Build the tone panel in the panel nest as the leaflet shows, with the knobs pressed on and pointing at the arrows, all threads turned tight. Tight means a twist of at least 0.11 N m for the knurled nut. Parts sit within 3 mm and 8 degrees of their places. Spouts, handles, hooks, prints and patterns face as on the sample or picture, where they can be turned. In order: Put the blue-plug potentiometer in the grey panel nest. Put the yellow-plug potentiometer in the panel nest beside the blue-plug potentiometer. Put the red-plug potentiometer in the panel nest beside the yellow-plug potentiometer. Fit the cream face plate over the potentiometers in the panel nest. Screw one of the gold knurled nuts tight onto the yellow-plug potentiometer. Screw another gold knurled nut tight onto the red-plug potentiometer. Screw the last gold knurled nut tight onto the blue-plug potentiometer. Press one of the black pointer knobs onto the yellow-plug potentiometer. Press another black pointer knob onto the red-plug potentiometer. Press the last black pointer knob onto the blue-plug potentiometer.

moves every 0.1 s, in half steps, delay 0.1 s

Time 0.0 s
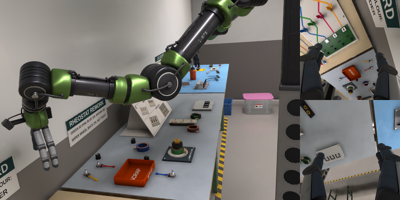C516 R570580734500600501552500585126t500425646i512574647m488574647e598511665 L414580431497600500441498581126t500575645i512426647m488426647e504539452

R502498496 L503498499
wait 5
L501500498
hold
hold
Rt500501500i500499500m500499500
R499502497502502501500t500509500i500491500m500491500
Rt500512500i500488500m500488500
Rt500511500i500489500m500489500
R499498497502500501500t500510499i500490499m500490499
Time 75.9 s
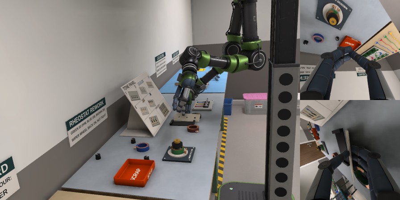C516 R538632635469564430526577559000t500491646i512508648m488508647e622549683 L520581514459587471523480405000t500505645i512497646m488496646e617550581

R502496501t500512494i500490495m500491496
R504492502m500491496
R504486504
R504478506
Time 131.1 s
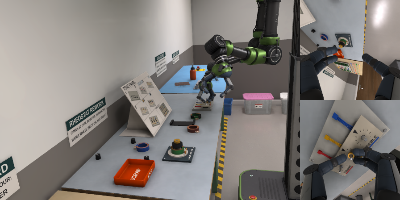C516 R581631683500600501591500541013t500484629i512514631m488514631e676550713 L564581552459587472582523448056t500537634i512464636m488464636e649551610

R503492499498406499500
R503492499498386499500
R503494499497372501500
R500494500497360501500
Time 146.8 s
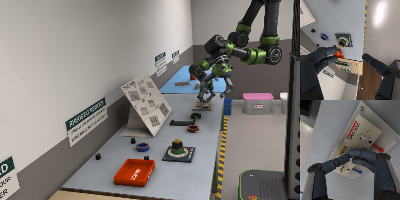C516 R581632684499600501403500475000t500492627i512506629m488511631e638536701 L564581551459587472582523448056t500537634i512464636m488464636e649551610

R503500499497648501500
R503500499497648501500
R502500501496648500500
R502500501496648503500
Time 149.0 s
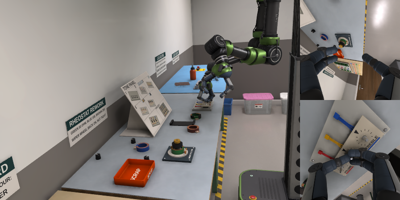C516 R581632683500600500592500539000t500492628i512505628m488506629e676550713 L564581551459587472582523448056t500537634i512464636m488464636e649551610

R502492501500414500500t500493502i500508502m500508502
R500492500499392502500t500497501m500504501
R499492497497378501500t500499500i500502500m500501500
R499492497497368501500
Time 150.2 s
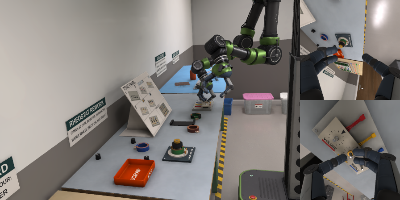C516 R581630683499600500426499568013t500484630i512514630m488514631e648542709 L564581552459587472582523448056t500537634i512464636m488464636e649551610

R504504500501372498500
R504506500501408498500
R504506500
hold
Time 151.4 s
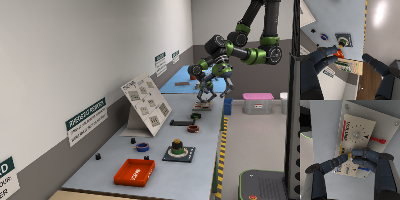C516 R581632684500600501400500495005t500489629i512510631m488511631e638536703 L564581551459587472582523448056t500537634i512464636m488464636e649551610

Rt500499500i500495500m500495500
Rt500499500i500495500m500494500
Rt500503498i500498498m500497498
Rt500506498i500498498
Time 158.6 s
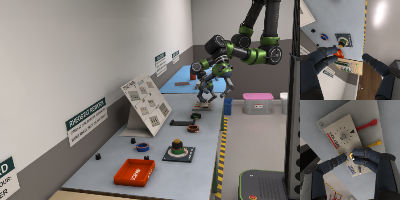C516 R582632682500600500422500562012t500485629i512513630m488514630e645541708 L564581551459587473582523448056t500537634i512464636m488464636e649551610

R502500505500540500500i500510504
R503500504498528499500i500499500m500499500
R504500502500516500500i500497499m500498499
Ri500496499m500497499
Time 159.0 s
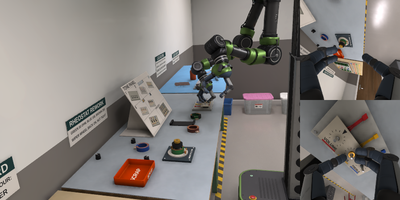C516 R581632683500600500436500577016t500485629i512520633m488516632e649543710 L564581552459587472582523448056t500537634i512464636m488464636e649551610

Ri500496498m500498499
Ri500497498
Rt500504500i500494498m500495499
Rt500505500i500494499
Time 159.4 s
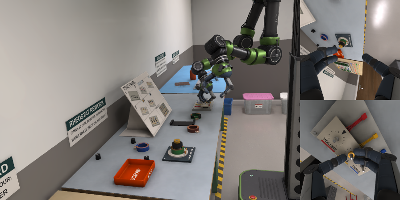C516 R581632683500600500437500578013t500485629i512515631m488514631e649543710 L564581551459587472582523448056t500537634i512464636m488464636e649551610

Rt500505500i500495500m500495500
Rt500505500i500495500m500495500
Rt500499500i500495500m500495500
Rt500499500i500494500m500495500
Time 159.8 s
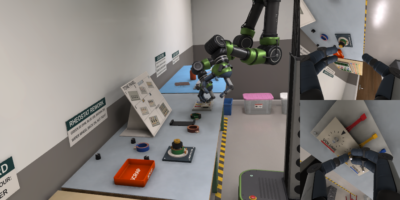C516 R581632683500600500437500578002t500490630i512510631m488509631e649543710 L564581552459587472582523448056t500537634i512464636m488464636e649551610

Rt500501499i500497499m500498499
Rt500506497i500498497m500498498
hold
Ri500497498
Rm500497498
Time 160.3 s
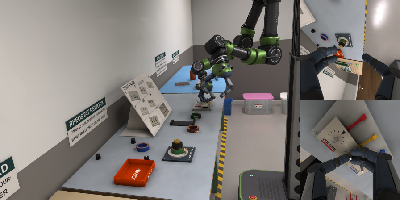C516 R581632683500600500437500578000t500491628i512509631m488508631e650543710 L564581551459587472582523448056t500537634i512464636m488464636e649551610

Rt500504499i500496498
Rm500496498
hold
Rt500505497i500495497m500495497
hold
R502502501500504500500t500506496i500494496
R502504501500510500500
R502504501500514500500t500507496i500493496m500493496
R504504502500516500500
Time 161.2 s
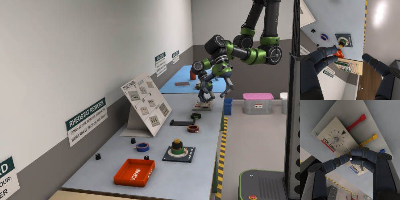C516 R581632683500600500439500580000t500491628i512509631m488508631e650543710 L564581552459587472582523448056t500537634i512464636m488464636e649551610

R504504502500518500500
R504504502500518500500t500508495i500492495m500492495
R504504502500520500500
R504504502500518500500t500509494i500491495m500491495
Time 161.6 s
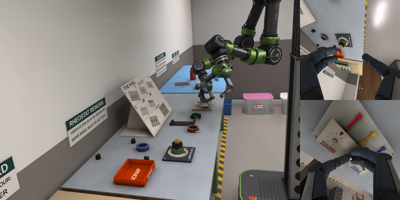C516 R581632683500600500446500584000t500492628i512509631m488508631e651544711 L564581551459587472582523448056t500537634i512464636m488464636e649551610

R504504502499516502500
R504504502500512500500t500510494m500490495
R504504502500508500500
R504504502500508500500t500511493i500490494m500489494
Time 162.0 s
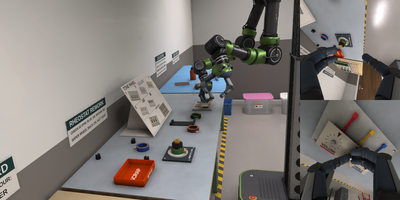C516 R581632683500600500454500589000t500491628i512509631m488508631e653545711 L564581552459587472582523448056t500537634i512464636m488464636e649551610

hold
R504504502500508500500t500512492i500489493m500489493
hold
R504504502500508500500t500513491m500488493
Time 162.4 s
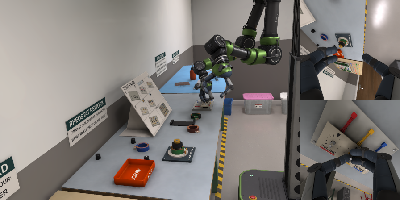C516 R581632683500600500457500590000t500491628i512509631m488508631e654545711 L564581551459587472582523448056t500537634i512464636m488464636e649551610

hold
R504504502499508502500t500514490i500488492m500487492
R504504502500508500500
R504504502500508500500
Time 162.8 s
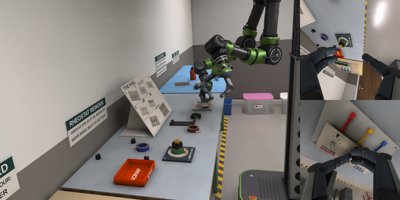C516 R581632683500600500460500592000t500491628i512509631m488508631e654545712 L564581551459587472582523448056t500537634i512464636m488464636e649551610

R504504502500506500500
R504504502500506500500
R504504502500508500500
R504504502500508500500
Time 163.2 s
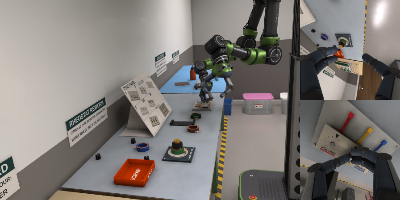C516 R581632683500600500464500593000t500491628i512509631m488508631e655545712 L564581551459587472582523448056t500537634i512464636m488464636e649551610

R504504502500508500500
R504504502500508500500
R504504502500510500500
R504504502500514500500
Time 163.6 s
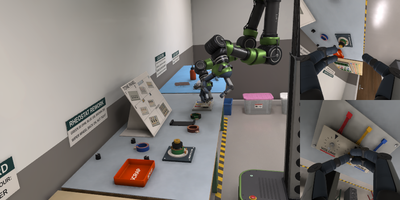C516 R581632683500600500467500595000t500491628i512509631m488508631e655545712 L564581551459587472582523448056t500537634i512464636m488464636e649551610

R504504502499514502500
R504504502499512502500
R504504502500508500500
R504504502500508500500
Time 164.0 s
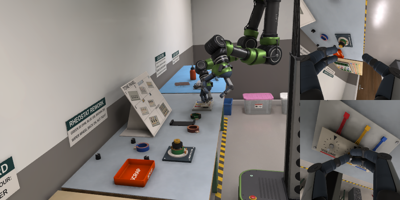C516 R581632683500600500474500597000t500491628i512509631m488508631e657546712 L564581552459587472582523448056t500537634i512464636m488464636e649551610

R504504502500508500500
R504504502500508500500
R504504502500510500500
R504504502500514500500
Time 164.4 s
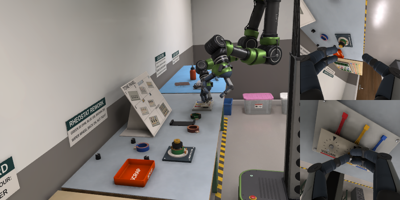C516 R581632683500600500478500598000t500491628i512509631m488508631e658546712 L564581552459587472582523448056t500537634i512464636m488464636e649551610

R504504502500518500500
R504504502500520500500
R504504502500516500500
R504504502500512500500
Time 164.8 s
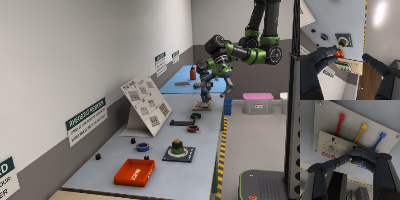C516 R581632683500600500487500599000t500491628i512509631m488508631e660547713 L564581551459587472582523448056t500537634i512464636m488464636e649551610

R504504502500508500500
R504504502500508500500
R502498501500500500500
hold
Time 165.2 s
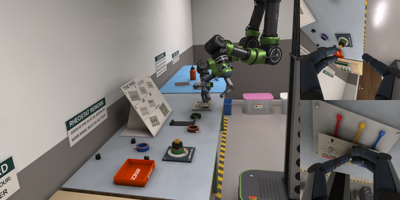C516 R581632683500600500492500600000t500491628i512508631m488509631e660547713 L564581551459587472582523448056t500537634i512464636m488464636e649551610

hold
hold
hold
Rt500512492i500490494m500489494
Rt500505497i500496498m500496498
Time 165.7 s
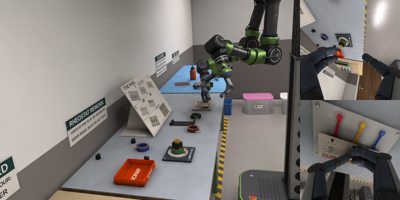C516 R581632683500600500490500600000t500491628i512509631m488509631e660547713 L564581552459587472582523448056t500537634i512464636m488464636e649551610

Rt500499500i500501500m500501500
R502500501t500498500i500502500m500502500
Rt500496500i500504500m500504500
Rt500495500i500505500m500505500
hold
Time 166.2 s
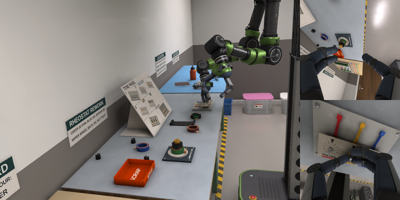C516 R581632683500600500490500600005t500489628i512511631m488511631e660547713 L564581552459587472582523448056t500537634i512464636m488464636e649551610

Ri500503500m500503500
hold
Rm500502500
hold
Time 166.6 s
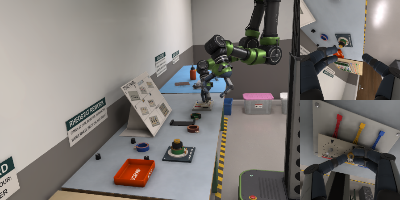C516 R581632683500600500491500600011t500486628i512514631m488514631e660547713 L564581551459587472582523448056t500537634i512464636m488464636e649551610

hold
R504478502t500496501i500503500m500505500
R505456503498502504500
R517442506494512517500
R531440509487524534500t500498501m500501500
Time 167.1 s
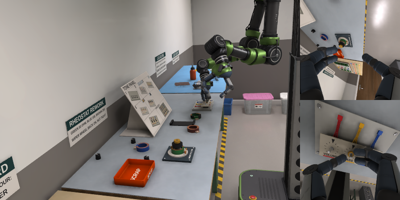C516 R581628683499600499491501600018t500483629i512517631m488518631e664548713 L564581552459587472582523448056t500537634i512464636m488464636e649551610

R547442513481534546500m500499500
R553442515477538554500
R550446516475536550500
R542454514475532546500
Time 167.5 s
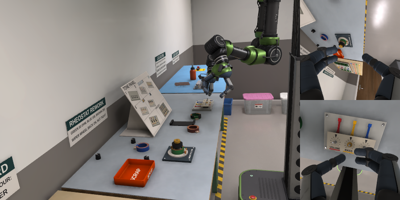C516 R587618685473596491508512599019t500482629i512517631m488518631e692551717 L564581552459587472582523448056t500537634i512464636m488464636e649551610

R530466511480524535500
R521478508486516524500
R512488504493510514500
hold
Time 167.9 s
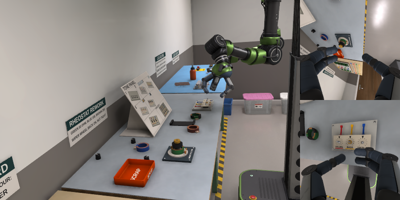C516 R592612686455588486517525595019t500482629i512517631m488518631e704549718 L564581552459587472582523448056t500537634i512464636m488464636e649551610

hold
R502498501
hold
B500501501
B500505511
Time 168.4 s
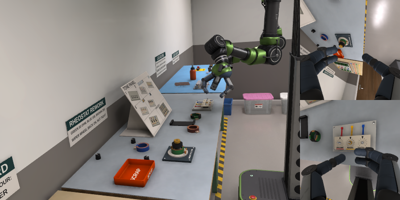C516 R592612686452587485519527595019t500482629i512517631m488518631e706549718 L564581552459587472582523448056t500537634i512464636m488464636e649551610

B501512528
B501519544
B501521549
B500518542
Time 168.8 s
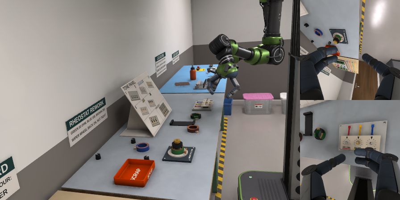C516 R588612674453586481510527596019t500482629i512517631m488518631e697549713 L572581537461587468587523456056t500537634i512464636m488464636e652551600

B500511525
B504504510
B513499505
B525498510
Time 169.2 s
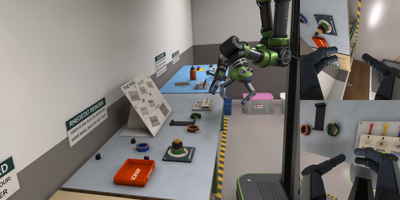C516 R586612660455587479504526597019t500482629i512517631m488518631e694549711 L579582523463587467589523462056t500537634i512464636m488464636e654551595

B537498516
B546499520
B553500523
B557500525
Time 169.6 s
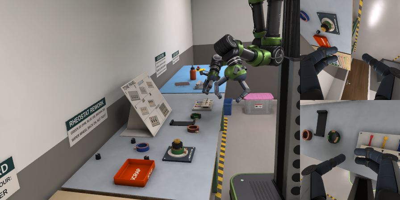C516 R569611661456586476500527596019t500482629i512517631m488518631e671549715 L569581524465587464591523466056t500537634i512464636m488464636e638551597

B557500525
B553499523
B546499520
B537499516
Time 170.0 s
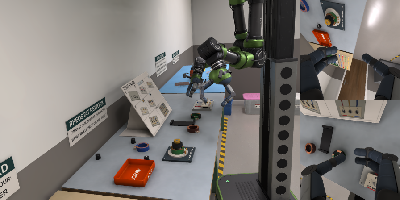C516 R545612656458587473493526596019t500482629i512517631m488518631e645549717 L554582518468587462593523472056t500537634i512464636m488464636e620551598

B526500512
B514500506
hold
hold
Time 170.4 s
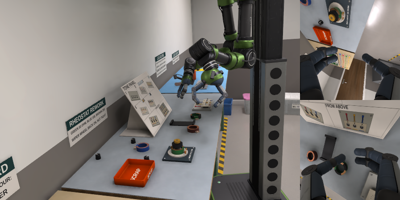C516 R535612653459587472490527596019t500482629i512517631m488518631e636549718 L549582516469587461594523475056t500537634i512464636m488464636e614551598

hold
hold
hold
hold
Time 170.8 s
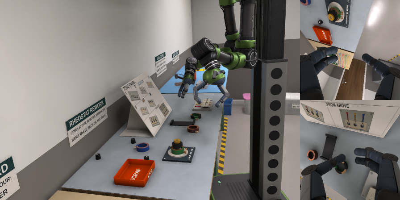C516 R537611653458586472490526596019t500482629i512517631m488518631e636549717 L550581517468587461594523475056t500537634i512464636m488464636e614551597

hold
hold
hold
R504498504
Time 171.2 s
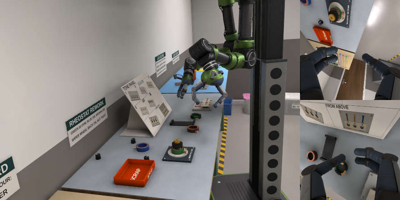C516 R536612653459587472490526596019t500482629i512517631m488518631e636549717 L549582516469587461594523475056t500537634i512464636m488464636e613551597

R496502525503504499500
R486508549506506496500
R477514580509512496500
R471518606513514497500
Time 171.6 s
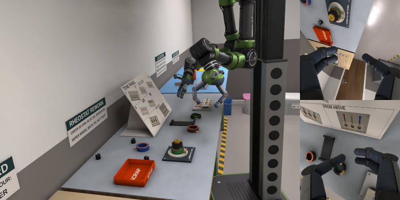C516 R535612657459587474492525596019t500482629i512517631m488518631e636549717 L550581517469587461594523475056t500537634i512464636m488464636e614551597

R467522627513518500500
R466524638513520502500
R463524640513522502500
R460526641513522502500 L502498501
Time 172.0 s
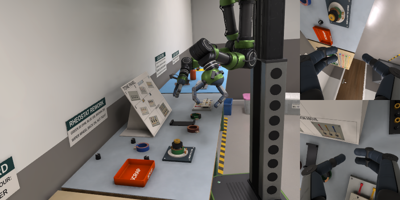C516 R529616679457589484502518598019t500482629i512517631m488518631e636549711 L549581517469587461594523475056t500537634i512464636m488464636e614551597

R450528638511520496500
R440530633507520490500
R419534616505520473500
R402536596501520458500
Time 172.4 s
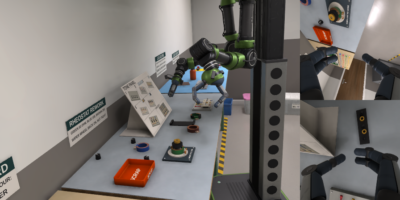C516 R521621700457590493513514598019t500482629i512517631m488518631e629550708 L549581516469587461594523475056t500537634i512464636m488464636e613551597

R392534559503520445500
R396528528502518443500
R416522502505514451500
R442514495503508463500
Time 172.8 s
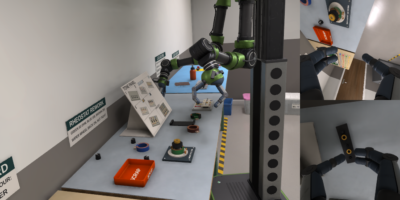C516 R504627712483599498527507596019t500482629i512517631m488518631e600549714 L549581517469587461594523475056t500537634i512464636m488464636e613551597

R471508495504504479500
hold
hold
hold
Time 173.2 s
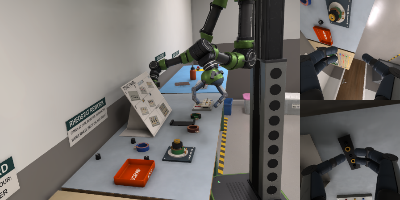C516 R497630711500600500531500595019t500482629i512517631m488518631e583544716 L549581516469587461594523475056t500537634i512464636m488464636e614551597

hold
R496508496
R489516490
R489526490
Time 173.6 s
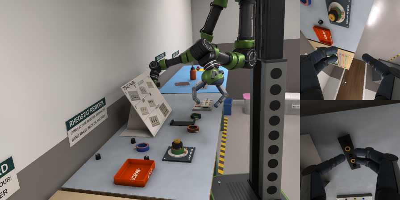C516 R496630711500600500531500595019t500482629i512517631m488518631e582543716 L549581517469587461594523475056t500537634i512464636m488464636e614551597

R494530495
R499530497
R503524499
R502514501
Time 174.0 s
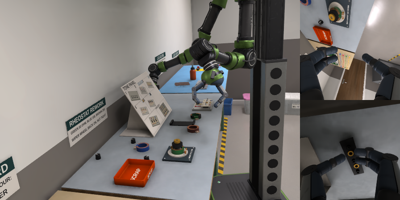C516 R495635710500600500531500595019t500482629i512517631m488518631e578542716 L549581516469587461594523475056t500537634i512464636m488464636e614551597

hold
R502502501
hold
hold
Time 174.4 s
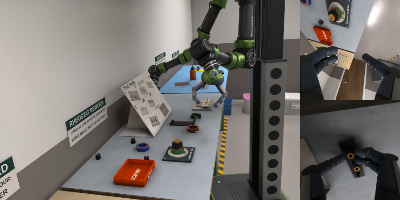C516 R495637710500600500531500595019t500482629i512517631m488518631e577541716 L549581517469587461594523475056t500537634i512464636m488464636e614551597

Rt500504500i500495500m500496500
Rt500505500m500495500
R502496501t500505500i500495500m500495500
R503496499498500499500t500505500i500495500m500495500
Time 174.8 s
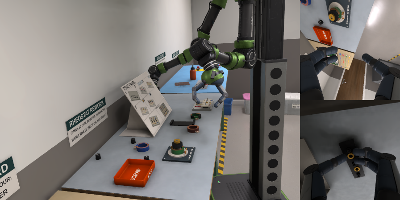C516 R495637710500600500531500595012t500485629i512514631m488514631e577541716 L549581517469587461594523475056t500537634i512464636m488464636e614551597

Rt500505500i500495500m500495500
Rt500505500i500495500m500495500
Rt500505500i500494500m500495500
Rt500499500i500499500m500495500
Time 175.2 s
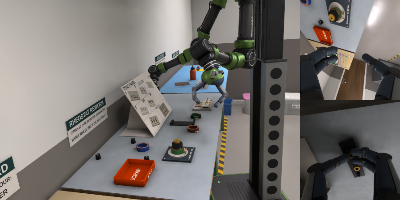C516 R495637710500600499531501595001t500491630i512509632m488509631e577541716 L549581517469587461594523475056t500537634i512464636m488464636e614551597

R502500501t500501499i500498498m500499499
Rt500503498i500497497m500498498
Rt500504498
hold
